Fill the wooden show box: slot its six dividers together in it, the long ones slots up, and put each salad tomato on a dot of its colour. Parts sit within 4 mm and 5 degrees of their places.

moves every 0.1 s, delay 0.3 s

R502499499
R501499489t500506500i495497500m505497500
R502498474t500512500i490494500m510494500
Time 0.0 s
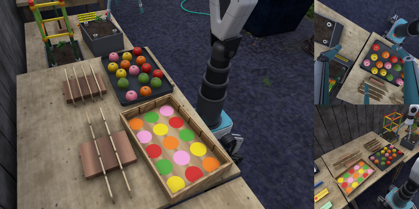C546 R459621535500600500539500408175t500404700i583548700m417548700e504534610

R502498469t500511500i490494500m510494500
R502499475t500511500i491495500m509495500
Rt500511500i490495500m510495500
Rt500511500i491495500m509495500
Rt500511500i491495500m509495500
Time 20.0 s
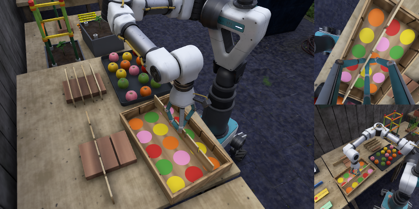C546 R522664382501600500412501453000t500491698i505503698m497503698e467582451

R501510500
hold
hold
hold
hold
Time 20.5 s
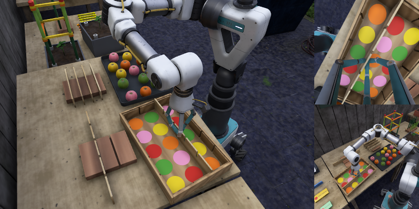C546 R522669382501600501412501453000t500491698i505503698m497503698e467584450

hold
Rt500522491
R501500500
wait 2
R501499500t500512496i486492494m514491493
Rt500501500i500500501m500500501
R501498500t500499500i501500500m499500500
R502497500t500500499i500499499m500499499
R502490500t500500499i500499499m500499499
R501480500t500500499i500500499m500500499
R497470499t500493500i506504500m491505500
R491465497t500490501i508504501m487506501
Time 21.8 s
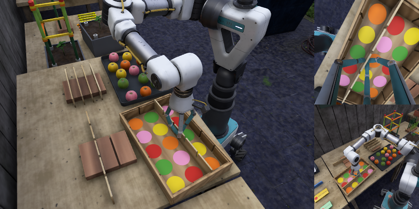C546 R522668382501600500412501453005t500488698i507504698m495505699e467584451

R478468494500501500500t500493501i507504501e496487511
R464474490t500499501i504502501m496501501e493490515
R449483487500502500500t500502500
R438490484500502500500m501499500
R432495482500503500500
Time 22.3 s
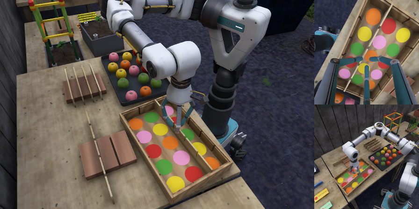C546 R516657380500600500412500453026t500480699i515509699m483510699e466579454

R429497481i501500500
R429498481500502501500
R428499482500502502500
R429499482500503502500
R429499481
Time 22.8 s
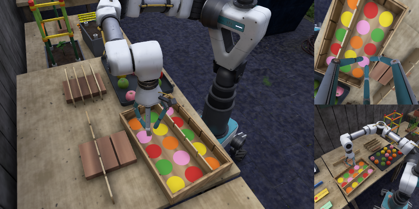C546 R490654373501600500410501456025t500481699i516509699m484510700e463581458

R430499481499503501500
R432501482
R440504485499502501500
R452509488
R470513493
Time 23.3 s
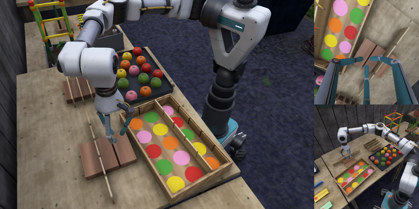C546 R461655366501600500409501459025t500481699i516509699m484510700e464584455

R485514496
R495510499
hold
R501502500500501501500
hold
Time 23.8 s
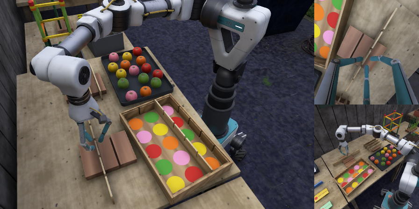C546 R448659363500600500408500460025t500481699i516509699m484510700e466588451

R502499500
hold
hold
hold
R502498501
hold
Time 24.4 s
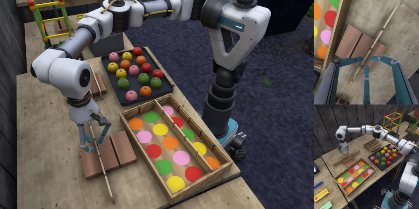C546 R448660363500600500408500461025t500481699i516509699m484510700e466588451

R502497501
hold
R502498500
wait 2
R503505500t500504500i496498500m503498500
R504512499t500503499i495497498m505497498
R504518499t500500501i499500500m502499500
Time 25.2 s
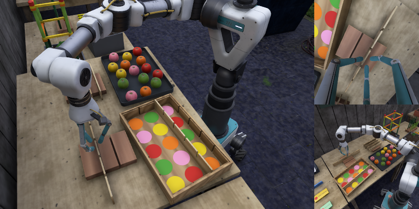C546 R448660363500600500408500461025t500481699i516509699m484510700e466588451

R503520499t500501500i499499500m502499500
R502519500t500505499i494497499m506496499
R502516500t500501500i499500500m501500500
R501511501t500504499i496498499m505497498
Rt500498501i503502501m496502501
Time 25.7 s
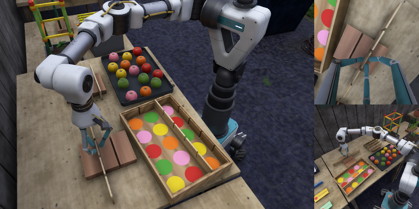C546 R449666362500600500408500461013t500486699i511506698m489506699e466591451

hold
Rt500500501i500500501m499500501
Rt500504500i497498500m503498500
Rt500505500i497498500m504498500
Rt500505500i497498500m504498500
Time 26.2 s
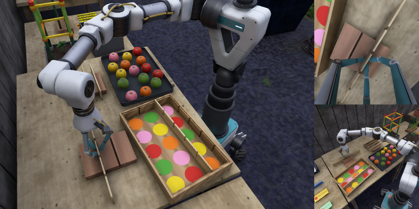C546 R449669362500600500408500461015t500486700i512507699m488507699e465593451

Rt500499500i497498500m504498500
Rt500499500i501500500m504497500
Rm504497500
Rm504497500
Rt500505498i494497498m504497498
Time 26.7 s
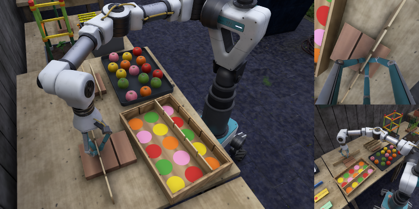C546 R449669362500600500408500461006t500488700i508505699m494504700e465593451

Rt500510496i489493496m508494495
Rt500511496i488493495m510493494
hold
Rt500509497i490494496
hold
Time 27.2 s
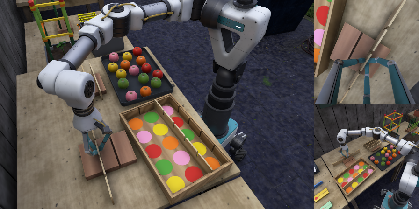C546 R449669362500600500408500461002t500490699i506504698m497503699e465593451

hold
R502491500t500514495i485491493m515490492
R502484500t500516494i482489492m518489491
R502477500m518488491
R503473501
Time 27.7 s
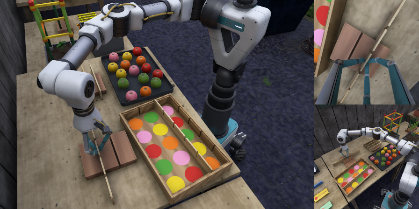C546 R449669362500600500408500461001t500490699i505504698m497503699e465592451

R506466502e503482499
R513461503500499500500
R529464505500498500500
R546473509500497500500
R560484511500496500500
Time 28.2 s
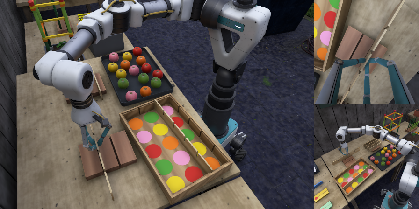C546 R450658363500600500408500461000t500490699i505503698m497503699e466586451

R567491512500496500500
R571496513501496500500
R571498513501496499500
R571499513501496499500
R570499513500496499500
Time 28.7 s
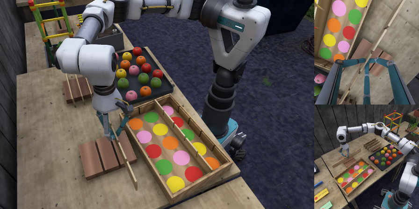C546 R471652366499600499410499456000t500490699i505503698m497503699e464581456

R564499512e505495494
R555500511500497500500e505496494
R541501508e505496494
R529502506
R520502504
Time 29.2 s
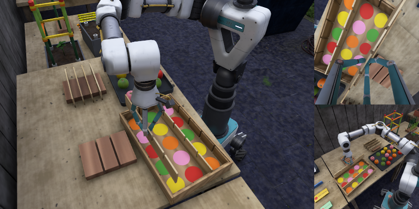C546 R497652371499600500412499452000t500490699i505503698m497503699e466578454

R515503503500499499500
R510506501
R506508501
R503507500
R502505500
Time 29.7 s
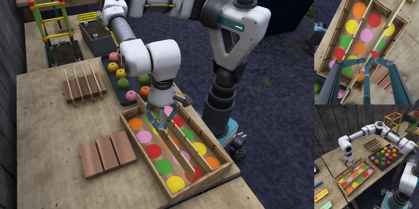C546 R505653372500600500413500451000t500490699i505503698m497503699e467578453

hold
hold
hold
hold
hold
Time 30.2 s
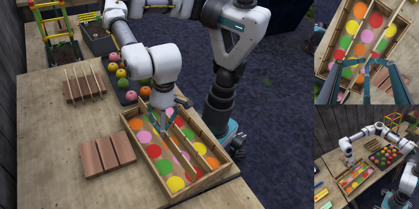C546 R506655372500600500413500450000t500490699i505503698m497503699e467579453

hold
R501499500
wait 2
R500501501499500499500
R499502502498500497500
R499504502
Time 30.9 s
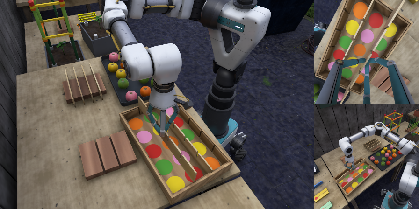C546 R506656372500600500413500450000t500490699i505503698m497503699e467579453

R500504501
R502503500
R503502500
R501501500
R500501499
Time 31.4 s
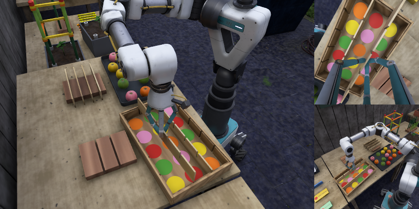C546 R505657373503600498413501450000t500490699i505503698m497503699e465581454

R500502499
R501504500
R502505501
R503504501
R501502500
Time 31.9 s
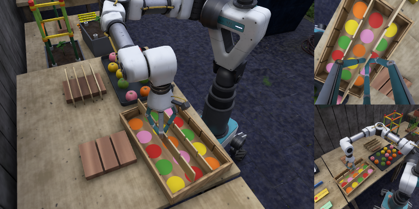C546 R505658372503600498413501450000t500490699i505503698m497503699e465582454

R500501499
R500501499
R501502500
hold
hold
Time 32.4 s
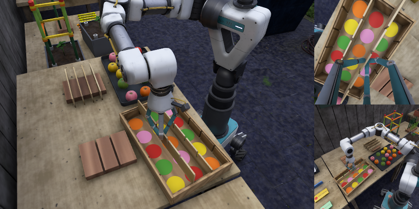C546 R505660372503600498413501450000t500490699i505503698m497503699e465583454

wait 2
R502503500500500501500t500522491i475485487m525484486
R503507500t500523490i474484485m527483484
R503511500500500502500i473484485
R502514500
R502515500
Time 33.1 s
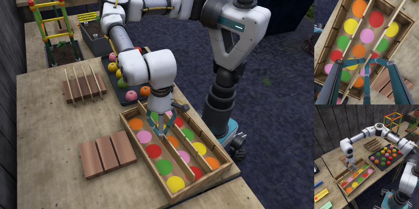C546 R505661372503600498413501450000t500491698i504503698m497503699e465583454

R502515501
R502513501
R501509501
R501505500
hold
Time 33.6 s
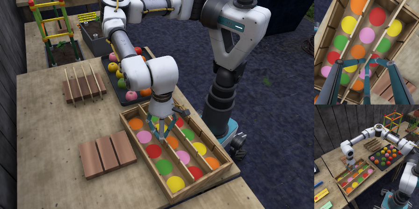C546 R506667372501600498413500450000t500491698i504503698m497503698e465586453

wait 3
R502499500t500517493i480488490m521487489
R502498500t500506498i493496497m507495497
Rt500499500i501500500m499500500
R501497500
R501490500
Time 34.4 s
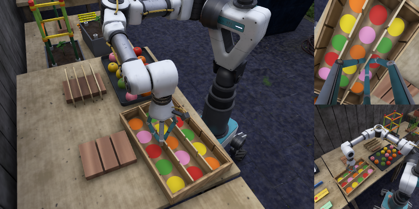C546 R506669372501600498413500450001t500491698i505504698m497504699e465587453

R501481501t500499500i501500500m499500500
R499470503t500496500i504502500m496502500
R495465507t500491500i508504500m488506500
R487468516i508504501m490505500e492483519
R479473526501501500500t500497501
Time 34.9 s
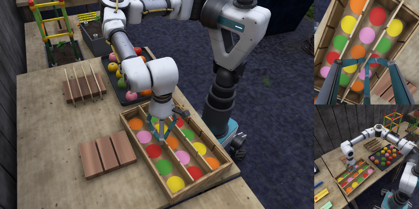C546 R505664373501600498413500450007t500487699i508505698m494505699e465585454

R469482537501502500500t500501501
R461489545i501500500m500499500
R456494551500502500500
R454497554501502501500
R454498555501502501500e480504563
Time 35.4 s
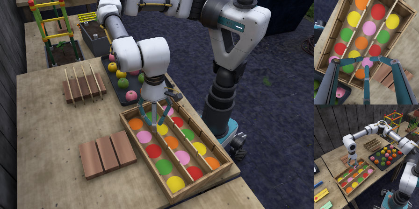C546 R496655383501600498413500452024t500481700i515509699m484510699e459579466

R454499554501502501500e484503563
R454499554
R454499554501502500500
R454499554501502500500
R454499554501502500500
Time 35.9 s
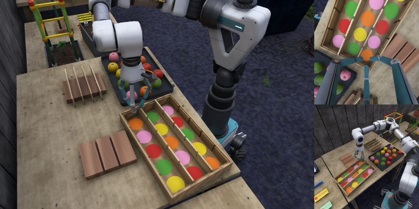C546 R478654404500600498411499454024t500481700i516509699m484509699e451581491

R454499554501502501500e500509561
R454499554501502501500e503509559
R453499554501502501500e506507557
R453498554501502500500
R453498554501502500500
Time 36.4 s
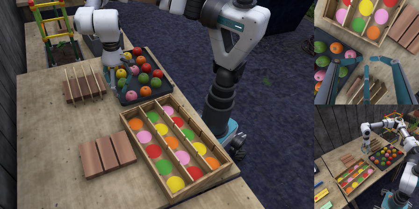C546 R459655426500600499410500456024t500481700i516509699m484509699e450584515

R454499554501502500500
R455500553501502501500
R457501551501502501500
R463505545501502501500
R471509535
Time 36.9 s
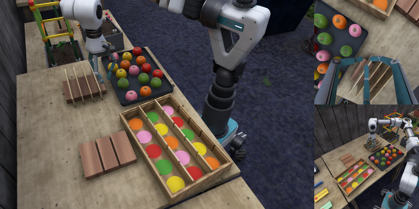C546 R440654447501600499409500459024t500481700i516509699m484509699e454588535

R482513522
R491513511
R497509504
R500505501
hold
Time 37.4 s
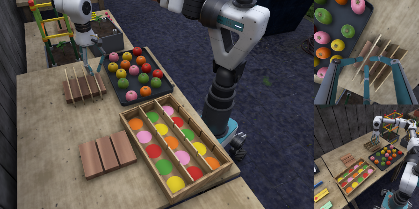C546 R429658460500600500408500460024t500481700i516509699m484509699e457592545

hold
hold
hold
R501504502t500504500i497498500m503498500
R500509503t500505499i495497499m504498499
R500515503t500502500i499500500m501500500e501502503
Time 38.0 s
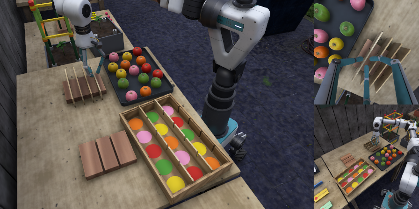C546 R429660460500600500408500460024t500481700i516509699m484509699e457593545

R500518502500501500500t500502500i499499500m501499500
R501517501t500506498i494497498m506496498
R501515500t500501500i499500500m501500500
Rt500497501i502501501m499501501
hold
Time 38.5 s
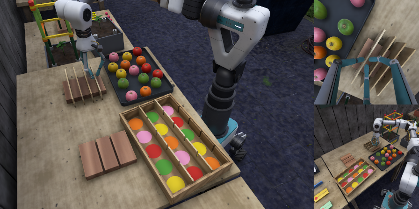C546 R428666461500600500408500461012t500488699i511506698m489506698e457593546

hold
R502499500t500503500i498499500m501499500
Rt500505500i496498500m504498500
Rt500505500
Rt500505500i496498500m504498500
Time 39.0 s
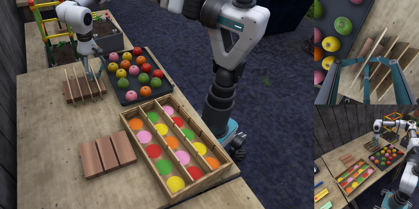C546 R428668461500600500408500461015t500486700i512507699m488507699e457594546

Rt500501500i496497500m504497500
Ri501500500
Rm504497500
Rm504497500
Rt500505498i495497498m503497498
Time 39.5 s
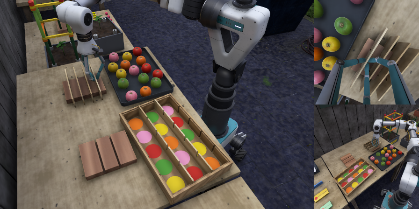C546 R428668461500600500408500461006t500489700i507505700m493505700e457594546

Rt500509497i490494497m507494496
Rt500512496i487492495m511492494
Ri491493496
hold
hold
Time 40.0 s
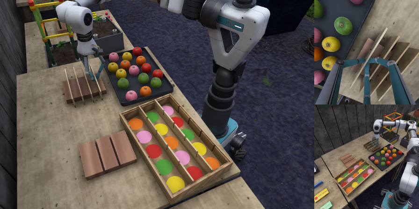C546 R428668461500600500408500461002t500491700i505504699m496504699e457594546

R501491500t500516494i485489493m517487491
R501483500t500522490i477485488m524483486
R501475500m525483486
R502470500t500522491i477485488
R504462497i476484487m524483487
R509455493500501500500
R520457480500506500500
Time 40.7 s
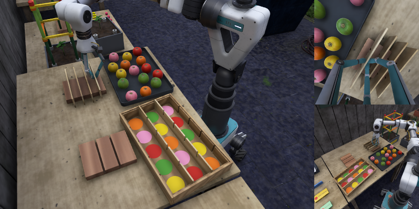C546 R428664461500600500408500461000t500492699i504504698m497504699e458593546

R533467467500513500500e492483476
R544480455501518500500
R550490449501520500500
R553495446500521500500
R553498445500522500500
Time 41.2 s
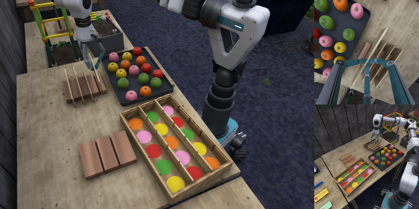C546 R434649455500600499405500468000t500492699i504504698m497504699e455587539

R554498445499522500500e491489449
R554499445499522499500e494486448
R554499445499522500500
R554498445499522500500
R555499445500522500500
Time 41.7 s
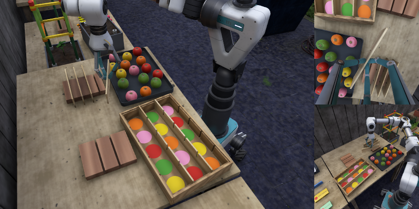C546 R454648433499600500400499496000t500492699i504504698m497504699e451582519

R554500444500522499500e505489438
R554499444499522499500
R554498445499522500500
R554498445499523500500
R554499445500523500500
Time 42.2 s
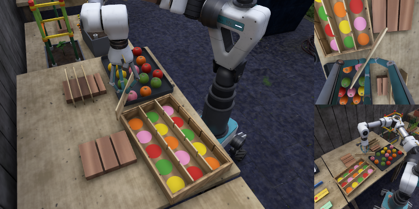C546 R474648411500600501403500526000t500492699i504504698m497504699e452576494

R554499445499522500500e525492435
R554499445499522500500e528493438
R554499445499522500500e532494439
R554499445499522500500e536495440
R554499445499522500500
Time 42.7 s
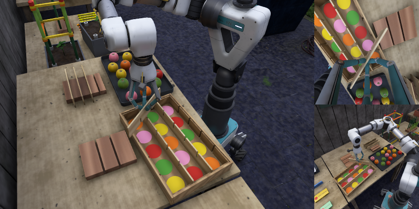C546 R495648389500600501416500554000t500492699i504504698m497504699e460573468

R553499446499522500500
R550499450499520500500
R545500454499518500500
R536501464499514500500
R526502475499510500500
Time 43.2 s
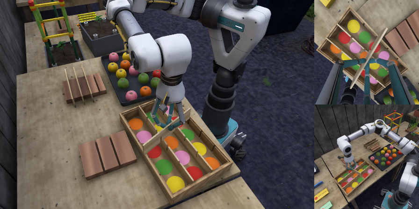C546 R515648367500600501435500576000t500492699i504504698m497504699e476571444

R518503483499507500500
R512504489
R508506493
R505508496
R503507498500501500500
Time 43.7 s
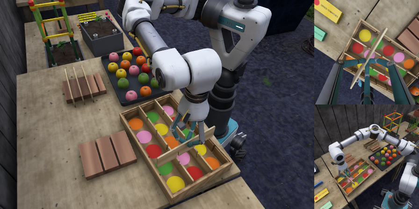C546 R527649355500600500449500586000t500492699i504504698m497504699e486572434

R502505500
R502502500
hold
hold
R503501500500500501500
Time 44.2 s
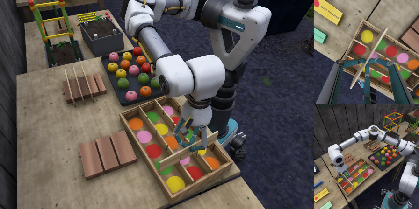C546 R528652354500600500451500587000t500492699i504504698m497504699e486574433

R504503500499501501500
R504505501
R503505501
R502506501
R502506500
R502507500
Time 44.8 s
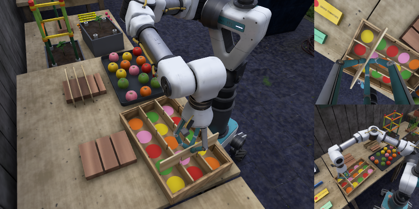C546 R529653354500600499451500587000t500492699i504504698m497504699e486574433

R501508500
R501509500
R501510500
R502511500t499521491m524483486
R502511500t499521491
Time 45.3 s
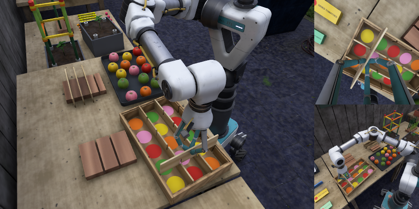C546 R529656354499600499451501587000t500492699i504504698m497504699e486576432

Rt499521491
hold
hold
hold
hold
